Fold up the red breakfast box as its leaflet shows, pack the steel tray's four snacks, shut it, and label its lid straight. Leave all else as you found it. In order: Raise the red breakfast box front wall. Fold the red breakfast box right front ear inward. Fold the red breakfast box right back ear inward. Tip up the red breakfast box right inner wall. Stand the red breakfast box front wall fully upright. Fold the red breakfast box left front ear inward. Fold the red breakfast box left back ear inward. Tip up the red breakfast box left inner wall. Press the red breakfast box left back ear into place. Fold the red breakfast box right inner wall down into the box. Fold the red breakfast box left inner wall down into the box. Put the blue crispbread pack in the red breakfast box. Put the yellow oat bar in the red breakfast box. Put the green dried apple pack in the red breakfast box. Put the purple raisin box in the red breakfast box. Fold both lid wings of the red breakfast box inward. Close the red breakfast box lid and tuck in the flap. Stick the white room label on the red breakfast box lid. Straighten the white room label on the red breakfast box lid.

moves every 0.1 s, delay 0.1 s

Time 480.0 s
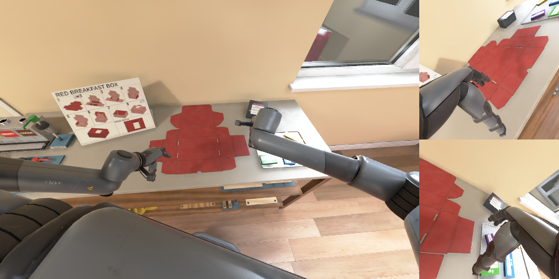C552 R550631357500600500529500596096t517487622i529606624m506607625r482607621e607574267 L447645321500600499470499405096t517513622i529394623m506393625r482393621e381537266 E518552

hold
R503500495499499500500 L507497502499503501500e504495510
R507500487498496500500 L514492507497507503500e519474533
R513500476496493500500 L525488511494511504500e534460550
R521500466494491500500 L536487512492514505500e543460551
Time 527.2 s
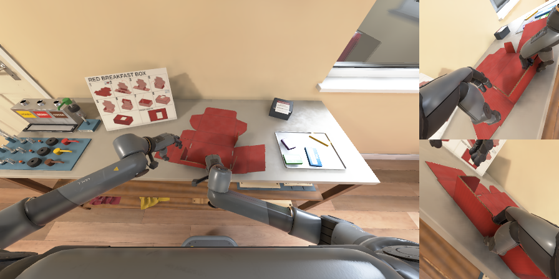C552 R502662329499599511488489599000t518542620i525559623m506553623r487554620e586615256 L459638338510599512442516420058t517490624i527416625m506416625r484416621e382584246 E500552

L490491547508513492500t501486498i499509499m500505499r500503500
L490494548507512492500t500499500i500501500m500501500
L490494544507511493500t500502500i500501500r500501500e509496529
L493495535506509494500m500501501r500502500
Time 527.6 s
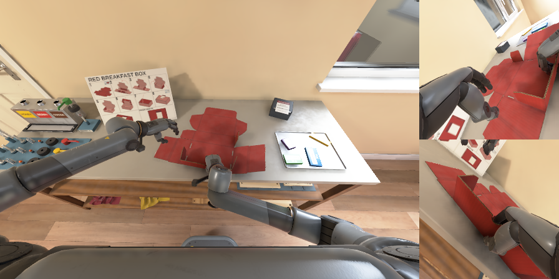C552 R502662329499599511488489599000t518542620i525559623m506553623r487554620e586615256 L456634354521596520431529434045t517481623i526422624m506419624r484418621e381573259 E500552

L496497525505508494500r500501500
Rt502524488 L497497516503505496500
hold
hold
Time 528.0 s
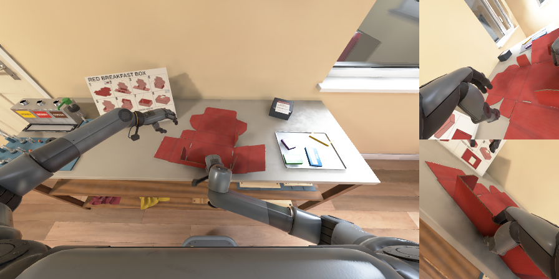C552 R502662329499599511488489599000t518542620i525559623m506553623r487554620e586615256 L453631369533591524427541446050t517486624i527420625m506420625r484419621e386578266 E500552

hold
hold
hold
L500501501
L500502501
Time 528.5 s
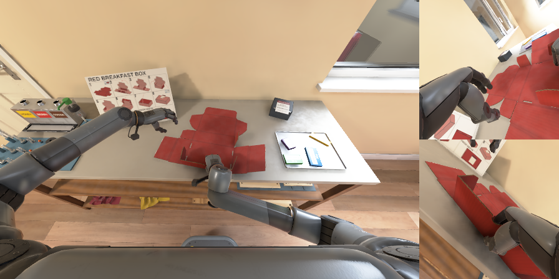C552 R502662329499599511488489599000t517542621i525559623m506553623r487554620e586615256 L453631369533591524426541446049t517486624i527420625m506420625r484419621e386578266 E500552

hold
hold
hold
R500498500499499500500
R500492500499497500500
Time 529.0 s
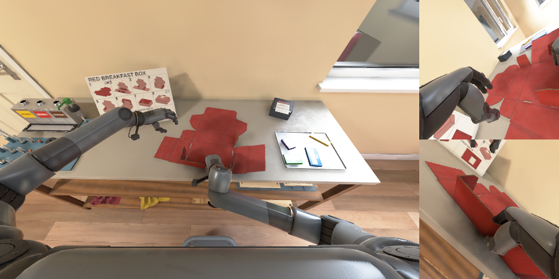C552 R502662329499599511487489599000t517542621i525559623m506553623r487554620e586615256 L453631369533591524426541446049t517486624i527420625m506420625r484419621e386579266 E500552

R500490500499495500500t502525487i498478490m500487494r500499500
R500493500500494500500
R500498500500494500500
R500502500500494500500
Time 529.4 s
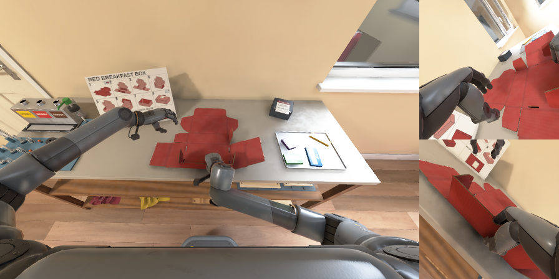C552 R502659328498599511481489598000t517541621i524557623m506553624r487553620e588614257 L453631369533591524426541446049t517486624i527420625m506420625r484419621e386578266 E500552

R501507500500498500500
R500511500499502500500
R499511499499505500500
R500508499500505500500e494503499
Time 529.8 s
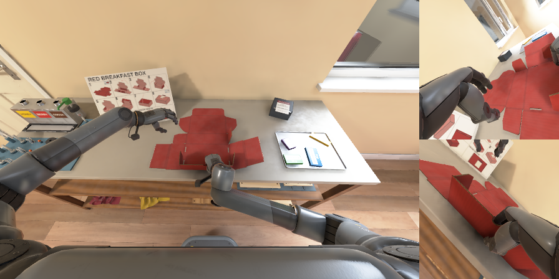C552 R502662329498599510480489597000t516541621i524556623m506553624r487553620e588613256 L453631369533591524426541446049t517486624i527420625m506420625r484419621e386579266 E500552

R500509499499504500500e497502500
hold
hold
hold
R501501500497500499500
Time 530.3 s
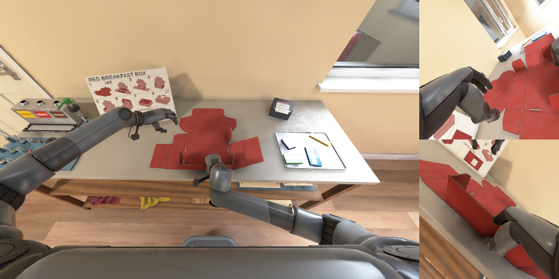C552 R501662329498599511484489598000t516541621i524556623m506553624r487553620e586614257 L453631369533591524426541446049t517486624i527420625m506420625r484419621e386579266 E500552

R501493501495500499500 L499502502500501500500t500499500r500501500
R500484503495500500500 L495507508502503497500
R500475503495500500500t504526487m500486492r500499500 L491512514504506494500t500498500i500502500m500502500r500502500
R500473503494499500500 L487519519506508491500t500495500i500503500r500502500
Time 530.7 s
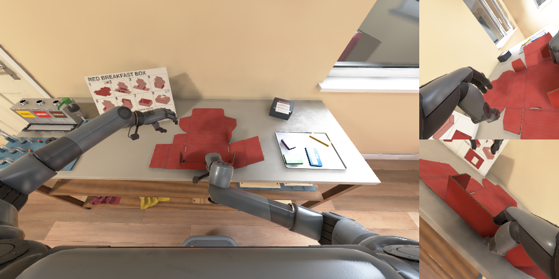C552 R502659329498600506485494599000t516541621i524556623m506553624r487553620e586614258 L452632370535590525426543448049t517486624i527420625m506420625r484420621e388581266 E500552

R499474503494500500500 L485524522507509489500t500498500i500502500r500502500
R499479503495500500500e498495512 L489530518506508490500t500495500i500503500m500502500
R500484503496500500500 L493533511505507492500t500501500i500501500m500500499
R501491502 L497534505503504495500i500499500
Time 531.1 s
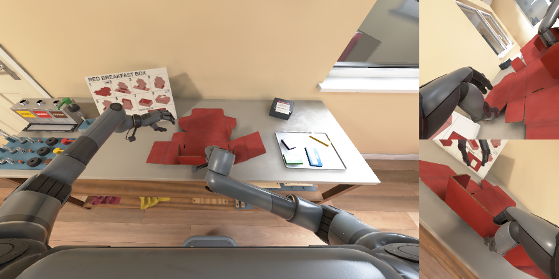C552 R502648330498600498484502599000t516541621i524556623m506553624r487552621e586612262 L447642379551582527428557461044t517483624i526423625m506422625r485422621e402592275 E500552

L500532502502502496500i500499500m500499500
L504526501501501498500
L510519501500501499500
L515511502
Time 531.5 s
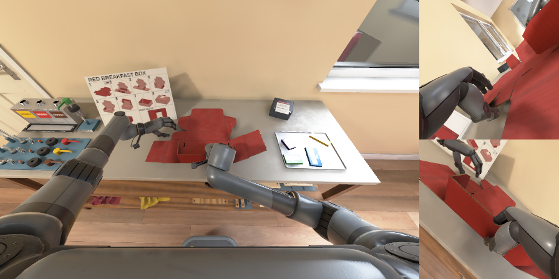C552 R502646330498600497484503599000t516541621i524556623m506553624r487552621e585612264 L448655380558577528431564467045t517484624i526423625m506422625r485422621e416593287 E500552

L519504502
L518501502
R500501499 L516499501
R500507498501500500500 L509500501
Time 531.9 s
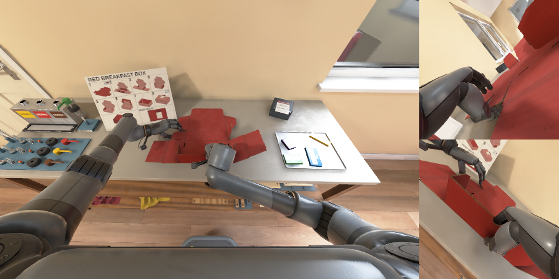C552 R502646330498600497484503599000t516541621i524556623m506553624r487552621e585612264 L455658381558577527430564467045t517484624i526423625m506422625r485422621e420593288 E500552

R500515498503500500500 L503500500
R500522497506500500500
R500526496507500500500 L500498500
R500527495507500500500 L500493499e490501492
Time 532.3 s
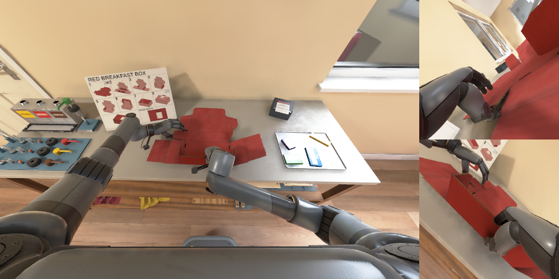C552 R502652329498600501485498599000t516541621i524556623m506553624r487552620e586613261 L458658381558577527430564467046t516484624i526423625m506422625r485422621e420594287 E500552

R500526496506499500500 L501487498500499501500e480505484
R500520497504499500500 L508483497498497504500e474505479
R500513498 L517480498496497508500t500499500r500502500
R501509499 L525484498496497509500m500501500r500501500
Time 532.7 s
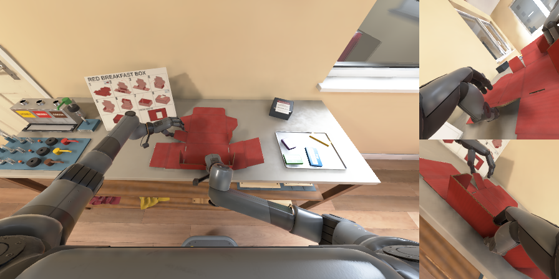C552 R502662329498599510484489598000t516541621i524556623m506553624r487552620e587614256 L459653381555579527429562465046t517485624i526423625m506422625r485422621e413596282 E500552

L529491500495496509500r500502500
Rt505526488m500486492 L530499500495496509500t501494500i500503500m500502500r500505500
L529504501495496509500t501488498i500506499m500503499
L528509500495496508500t502481497i499510499m500505499
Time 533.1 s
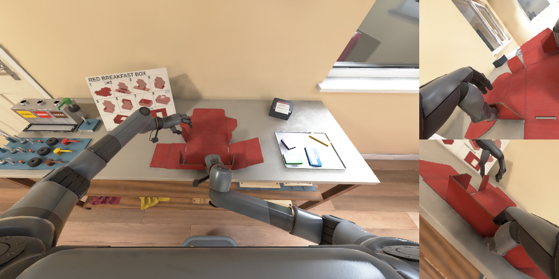C552 R501662329498599512484488598000t516541621i524556623m506553624r487552620e586615257 L470649380542587524424549457044t516484624i526423625m506423625r485425621e407593280 E500552

L525512501495496508500t500501500i500499500m500501500r500498500e504489513
L521513501496497506500t500507501e506491512
L516513501498498505500t500512502i500495501
L511514501498499503500t501508501
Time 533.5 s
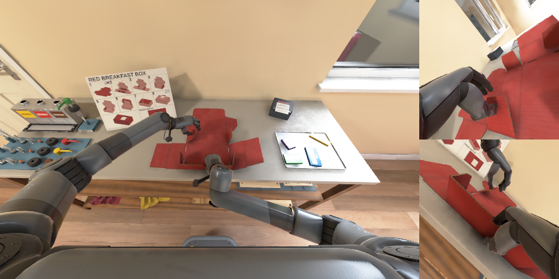C552 R501662329498599512484488598000t517541621i524556623m506552624r487552620e586615257 L480653380531593519421537451035t516477623i526427624m506426624r485426621e409589286 E500552

L508511501498499502500t501505501
L505507501
L501502501500499501500t500499500i500501500r500501500
L497491501500498501500t500492499i500504499m500501500
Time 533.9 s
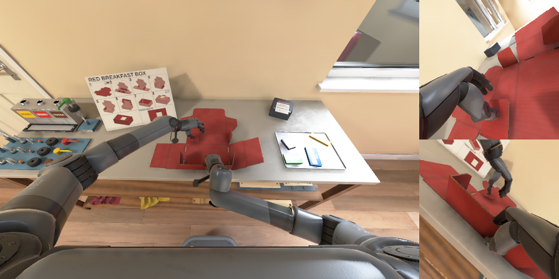C552 R501662329498599512484488598000t517541621i524556623m506552623r487552620e586614256 L484657380527595518421533449043t517485624i526425625m506425624r485425621e412589288 E500552

L494481499499496501500t501484497i499508498m500503499r500502500
L492472495498494502500t502474494i499513497m500507498r500502500
L489466491498492502500t503468490i499517496m500510498
L485463484498489502500t499508502i500495502m500500501
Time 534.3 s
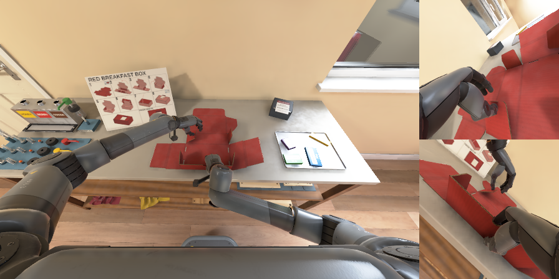C552 R501662329498599512484488598000t517541621i524555623m506552623r487552620e586614256 L482650378524595518423530444024t517471622i525433623m506428624r485427621e406584286 E500552

L483463477497486503500
L485470480497486502500i501488503
L488479487498490501500
L494490494499495501500t500503500
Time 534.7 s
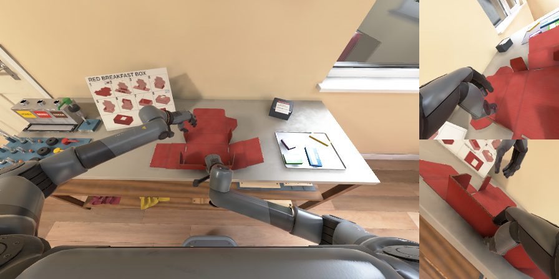C552 R502662329498599512484488598000t517541621i524555623m506552623r487552620e586615257 L476634370517597519433525430030t517476623i526429625m506429624r485428621e395582277 E500552

hold
hold
hold
hold
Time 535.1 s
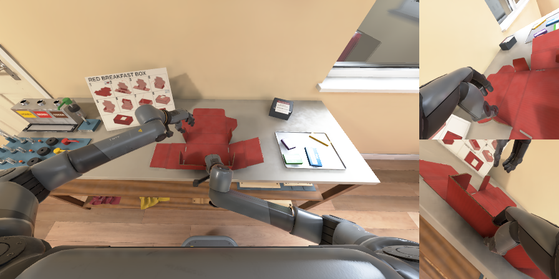C552 R501662329498599512484488598000t517540621i524555623m506552623r487552620e586614256 L474632368515597519436524427034t517478623i526428625m506428625r485428621e393582274 E500552

hold
hold
L500502502
hold
L500501502
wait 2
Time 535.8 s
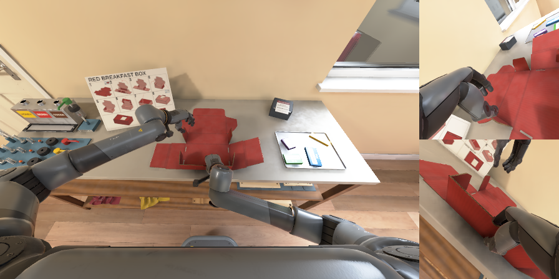C552 R501662329498599512484488598000t517540621i524555623m506552623r487552620e586614256 L474632368515597519436524427034t517479623i526428625m506428625r485428621e393582274 E500552

R501501500497500499500 L492502494501499499500t500501500i500499500m500499500r500499500
R501494501495500500500 L482503485502497498500t500502500i500498500m500497500r500498500
R500484502495500500500e501496509 L471505474503496497500t500503500i500497500m500497500r500497500
R500476502495500500500e501495511 L464506464504495497500r500498500
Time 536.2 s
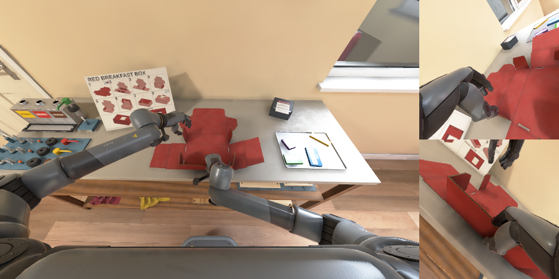C552 R502660328498600507484493598000t517540622i524555623m506552624r487552620e586614256 L469633363517596521439527426036t517480623i526427625m506426625r485426621e390582269 E500552

R500478501496500500500e499496510 L460506460505495497500t500504500i500496500m500497500r500497500
R499484501497500500500 L460507460505495496500t500502500i500498500m500498500r500498500
R499491501498500500500 L460508461505494496500t500504500i500496500m500496500r500496500
L462509462506494496500t500502500i500498500m500498500r500498500
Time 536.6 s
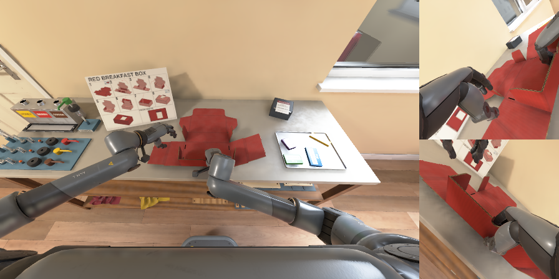C552 R502652329498600502484498599000t517540622i524555623m506552624r487552620e587613260 L452635347520593530446536424043t516483623i526423625m506423625r485423621e381581246 E500552

L467513465508492495500t500506500i500495500m500495500r500495500
L474518470511490493500t500502500i500498500m500498500r500498500
R501500500 L478523476513489493500t500506500i501495500m500495500r500494500
L483526481513490494500t500502500i500498500m500498500r500498500
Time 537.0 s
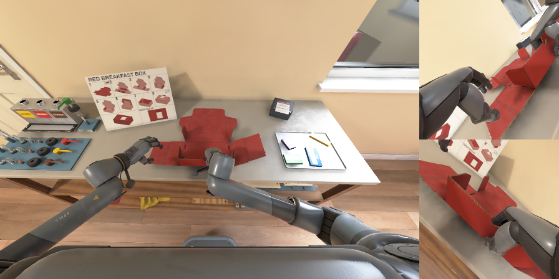C552 R502652329498600502484498599000t517540622i524555623m506552624r487552620e586613261 L440640334524586545460551424051t516487623i527420625m506419625r484419621e385587218 E500552

L488531488511492495500t500504500i500496500m500496500r500496500
L493533495509495496500
L497529504507498497500
L500520512504499498500
